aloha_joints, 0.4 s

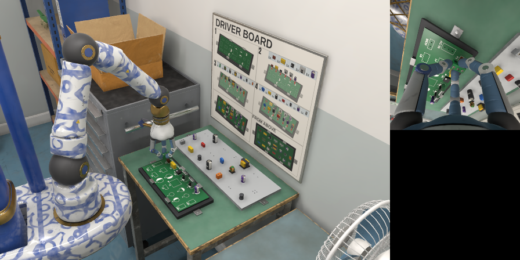R joints -50 18 -29 124 13 40 2, 397 153 57, 2 1 -100, 98 19 2, 14, tips 0 -15 146, 14 8 146, -12 7 146. Torso joints 468. Base. Camera 92 -901 879, 32 77 -55, 92 -38 -1
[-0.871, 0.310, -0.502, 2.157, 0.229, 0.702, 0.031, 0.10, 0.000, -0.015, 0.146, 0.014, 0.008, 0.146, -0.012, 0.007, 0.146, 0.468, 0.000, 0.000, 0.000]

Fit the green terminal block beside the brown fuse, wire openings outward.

[-0.913, 0.293, -0.480, 2.249, 0.228, 0.633, 0.082, 0.00, 0.000, -0.012, 0.145, 0.010, 0.005, 0.144, -0.008, 0.005, 0.145, 0.468, 0.000, 0.000, 0.000]
